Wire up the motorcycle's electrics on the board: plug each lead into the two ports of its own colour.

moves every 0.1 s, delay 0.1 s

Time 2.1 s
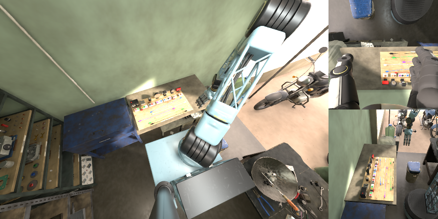C559 R601715398500600500406500467152t500408676i530590678m500590678r470590678e586540354

hold
Ri500503499r500503499
Ri500513494r500513494
Ri500520490r500520490
Ri500528482r500528482
Ri500522485r500522485
Ri500515489r500515489
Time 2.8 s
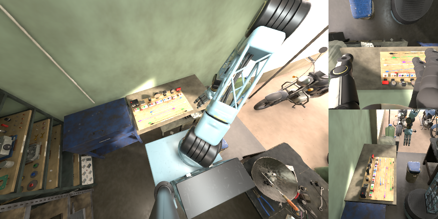C559 R601715398500600500406500467152t500407676i530613666m500590678r470613666e586540354

Ri500508494r500508494
hold
hold
R500499500t500504500m500497500
R500498500t500507500m500493500
Rt500510500m500490500
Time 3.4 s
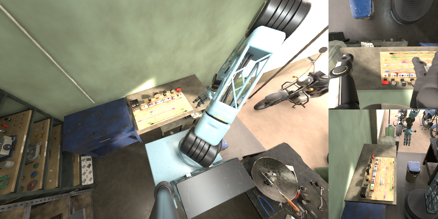C559 R601715398500600500406500467152t500409676i530625657m500588678r470625657e586540354

Rt500511500m500489500
Rt500510499m500490499
Rt500508499m500490499
Rt500506499m500490499
Rt500506500m500489500
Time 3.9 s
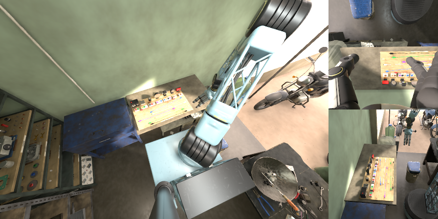C559 R601715398500600500406500467124t500424676i530625657m500571678r470625657e586539354

Rt500507500m500489500
Rt500508500m500488500
Rt500508500m500488500
R499500501t500509500m500488500
R497500503501501500500t500509500m500488498
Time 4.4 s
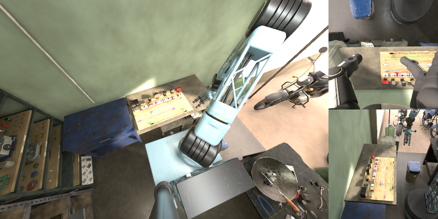C559 R601715398500600500406500467098t500433676i530625657m500554678r470625657e586539354

R494500507502503501500t500509500m500488492
R490500511503505502500t500509500m500489487
R488500515503506502500t500509500m500490485
R485500518504507502500t500509500m500496493
R482500521505508503500t500510497m500497495
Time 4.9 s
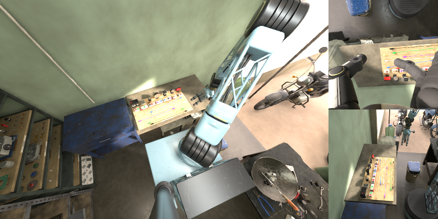C559 R596715404498600504403499475067t500445676i530625657m500536663r470625657e586540355

R479500524506510503500t500511491
R477499527506512504500t500512486
R474498530507513505500t500510485m500501500
R472497532507514505500t500510496i500498502m500492497r500498502
R470496534508515506500t500498501i500499500m500500499r500499500
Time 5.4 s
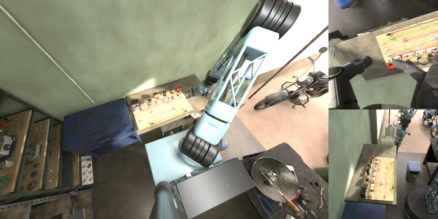C559 R584714419493598516400494497049t500462662i530625657m500534661r470625657e584542357

R467496535508516507500t500499499
R466495536508518508500t500498497i500501499m500504501r500501499
R465493537508520509500i500505496r500505496
R463491538508520510500t500500499i500505496r500505496
R462490537507521511500t500501498
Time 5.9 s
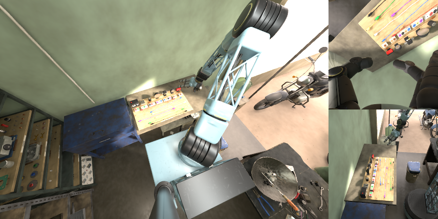C559 R565711439489594533407478529048t500462659i530624658m500534660r470624658e580544362

R462490536507522511500
R461489535507524512500e494507509
R461488532506524513500e496507508
R461487530505525513500e495507508
R462488528504526514500e495508509
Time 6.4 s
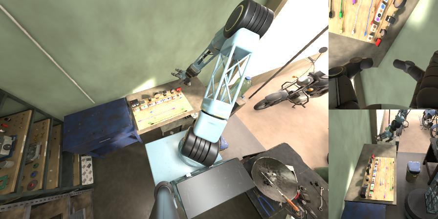C559 R545705459487586549435456561047t500464658i530623658m500534660r470623658e574547367

R461489525503526515500e494509509
R462488522503526515500e494509509
R463488519502526515500e493508508
R463488515501526515500e492508509
R464489513500526514500e492508509
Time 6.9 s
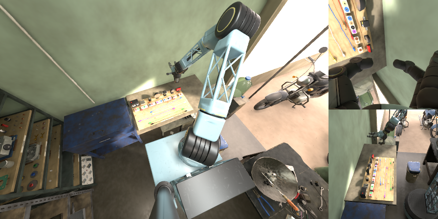C559 R524699472491581558487441580047t500464658i530623658m500534660r470623658e568550372

R465488511499526514500e491507508
R466488508498525514500e489506507
R467487506498524513500e488505507
R467487504498524513500e487505507
R467486503497523512500e487504506
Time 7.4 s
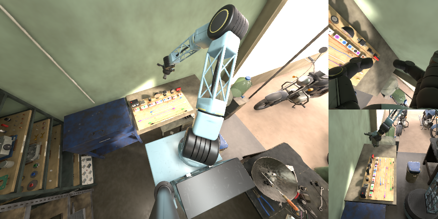C559 R505692477499582558541448575047t500464658i530623658m500534660r470623658e562554377

R468486500496522511500e487503505
R468485498495521511500e487502504
R468484496495519511500e487502504
R467484495494518510500e487502503
R468485493494517509500e487502503
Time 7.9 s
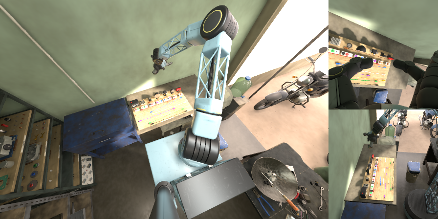C559 R488684476503586550577466554047t500464658i530623658m500534660r470623658e556555379

R468485490493516509500
R468485488493515509500
R469485487492514508500
R470485486492513508500
R471486485492512507500
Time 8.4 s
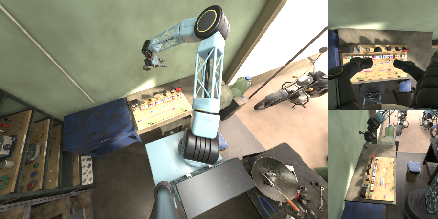C559 R470676470501593537594486530047t500464658i530623658m500534660r470623658e549556381

R473487485492511506500
R474487484492509506500
R476487485493508506500
R478489486493507505500
R481490487493506504500
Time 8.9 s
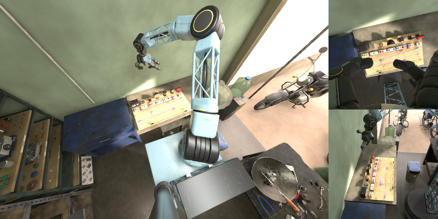C559 R455669461496597523599502511047t500464658i530623658m500534660r470623658e544556382

R483491488494506504500
R485491490495505504500
R488492491496503503500e495499500
R491495493496502502500
R493496495497502501500
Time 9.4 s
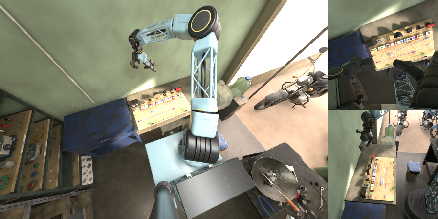C559 R447664455492598516600508503047t500464658i530623658m500534660r470623658e542557382

R496498497
hold
hold
hold
R500500500
R500501500
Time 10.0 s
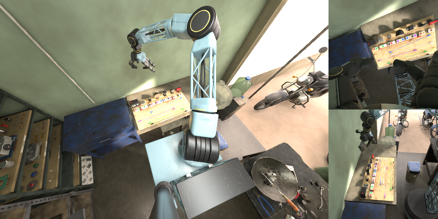C559 R446664454492599514600508501047t500464658i530623658m500534660r470623658e541557382

R500503500e500504500
R500507500e500508500
R500511500e500511500
R500513500e500513500
R500516500e500517500
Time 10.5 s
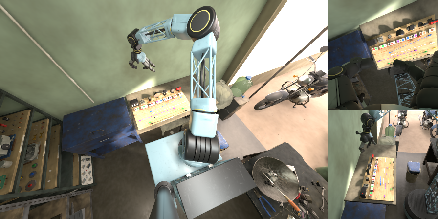C559 R446664454492599514600508501047t500464658i530623658m500534660r470623658e541556382

R500519500e500519500
R500522500e500520500
R500525500e500522501
R500524499e500522501
R500521500e501520500
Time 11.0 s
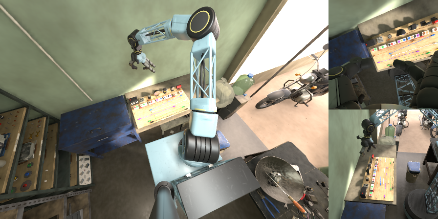C559 R446666454492599514600508501047t500464658i530623658m500534660r470623658e541556382

R500517500e501518499
R500518500e501519499
R500521500e500520500
R500520500e500520500
R500520500e501520500
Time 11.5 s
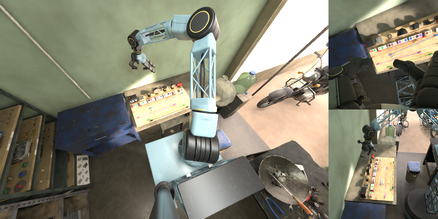C559 R446666454492599514600508501047t500464658i530623658m500534660r470623658e541557382

R501519500e501519499
R500520500e500520499
R500519500e500520499
R500521499e501521500
R500520500e501520500
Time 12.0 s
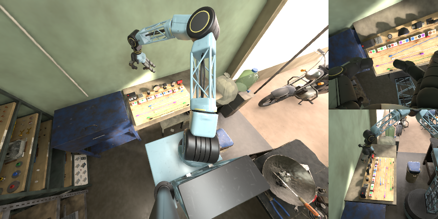C559 R446665454492599514600508501047t500464658i530623658m500534660r470623658e541556382

R500520500e500520500
R500519500e500519499
R500519500e500520499
R500521500e500521500
R500521500e501521500
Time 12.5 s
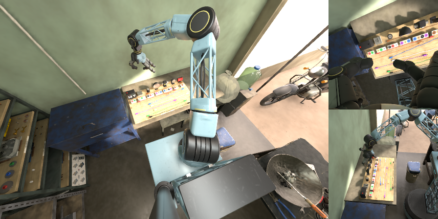C559 R446665454492599514600508501047t500464658i530623658m500534660r470623658e541557382

R500520500e501520500
R500519500e501519500
R500519499e500519500
R500519500e500519499
R500521500e500520500
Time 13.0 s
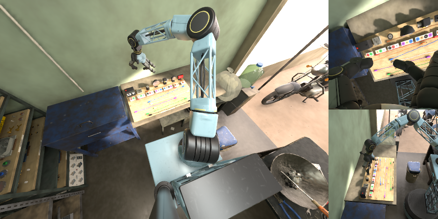C559 R446666454492599514600508501047t500464658i530623658m500534660r470623658e541556382

R500518500e501519500
R500519500e501519500
R501519500e500519499
R500520500e500520499
R500520500e500520500
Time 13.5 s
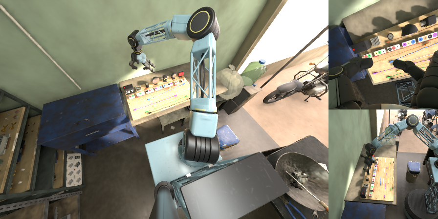C559 R446665454492599514600508501047t500464658i530623658m500534660r470623658e541556382

R500519499e501519500
R500519500e501519500
R500519500e500519500
R500520500e500519500
R500518500e500519499
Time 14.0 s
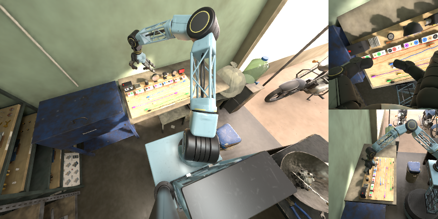C559 R446666454492599514600508501047t500464658i530623658m500534660r470623658e541556382

R500519500e500520499
R500521500e500521500
R500521500e501521500
R500520500e501520500
R500518500e501519499
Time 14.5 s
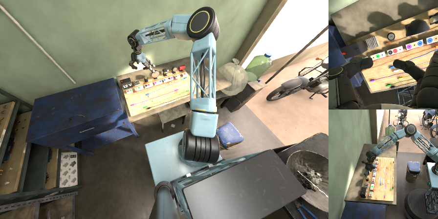C559 R446665454492599514600508501047t500464658i530623658m500534660r470623658e541556382

R500515500e501518498
R500512500e501515498
R500508499e500510499
R500505499e500505500
R500503500e500502500
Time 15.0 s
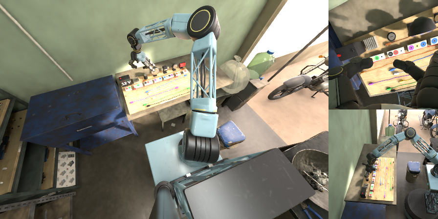C559 R446663454492599514600508501047t500464658i530623658m500534660r470623658e541556382

hold
hold
hold
R500500499498499501500t500502500m500497500
R499500499495498503500t500506500m500493500
R499502500490496505500t500509500m500490500
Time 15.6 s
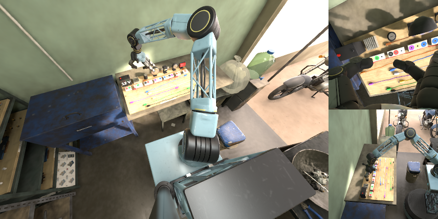C559 R446664454491599513600509502047t500464658i530623658m500534660r470623658e541557382

R498506500486493507500t500507500m500489500
R498511501482491509500t500505500m500495500e507540521
R498514501479490511500t500503500m500496500e503549523
R497516501478490512500
R498518501479490512500t500503500
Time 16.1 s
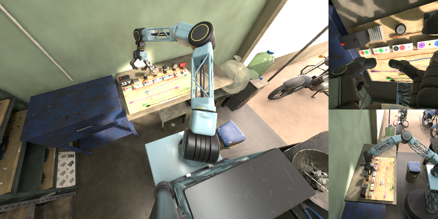C559 R444668453475595479596527511027t500473658i530623658m500522660r470623658e545582394

R499517501480491511500t500504500
R499515500482492510500t500500499m500499500
R498512500486494508500t500503498i500499501m500492497r500499501
R499508500490497506500t500501500i500501499m500499500r500501499e489533506
R500504499495498503500t500503499i500501499m500496498r500501499e495520503
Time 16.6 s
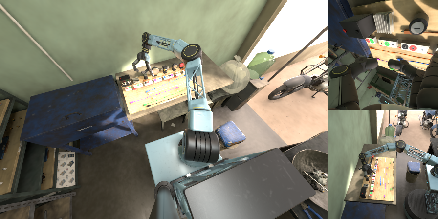C559 R443675453465578449587547512022t500475657i530623658m500520660r470623658e540604400

Rt500501501i500502498m500504502r500502498
Rm500503501
Ri500503497r500503497
hold
R500503500
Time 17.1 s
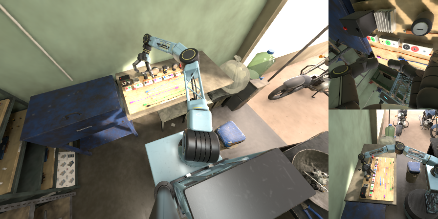C559 R443676453464575445586550512021t500477658i530622659m500520660r470622659e539609401

R499508500e499510502
R499514500e501516502
R499519500e501518502
R500517500500501500500
R500514499
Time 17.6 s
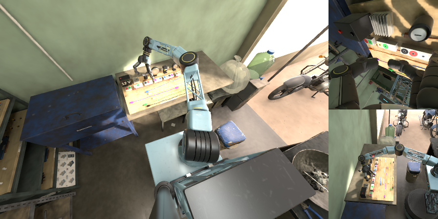C559 R443682453464575445586550512021t500477658i530622659m500521660r470622659e539614401

R500510499
R500510500
R500508500
R500506500
R500503500
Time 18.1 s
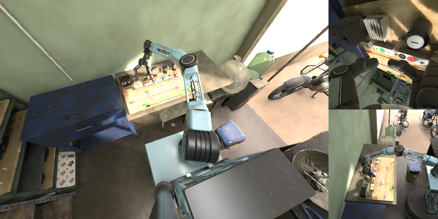C559 R443688453464575445586550511021t500477658i530622659m500521660r470622659e539618401

hold
Ri500502498
hold
Ri500504496
R500501500i500504496
R500503500
R500504500i500502498
Ri500503498
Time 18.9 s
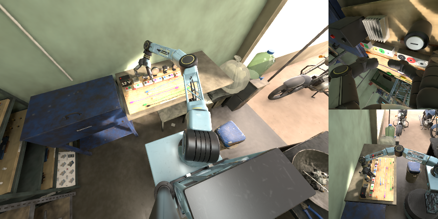C559 R443689453464575445586550511021t500477658i530622659m500521660r470622659e539618402

Ri500503497
hold
Ri500504496
R501502500i500504496
R501501500i500504496
R500500501
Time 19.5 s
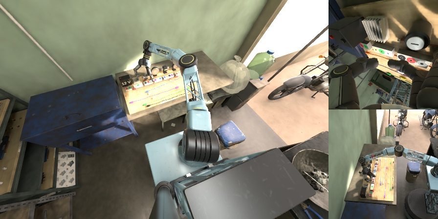C559 R442689453465576445587549511021t500477658i530623658m500521660r470622659e538618402

R498499503i500502498
R495499504i500501499
R492499505i500500501
R491500506i500499501
R491500507
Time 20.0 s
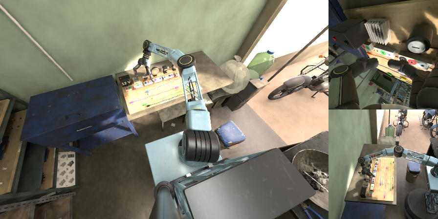C559 R440688454464575445586550511021t500477658i530626655m500521660r470622659e535619402

R493500506i500498502
R495500504
hold
R499500501i500498502
hold
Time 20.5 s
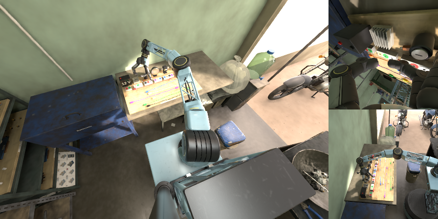C559 R437688457464575445586550511021t500477658i530626656m500521660r470622659e528621401

hold
hold
R500497500i500498502
R500493500
R500485499i500499501
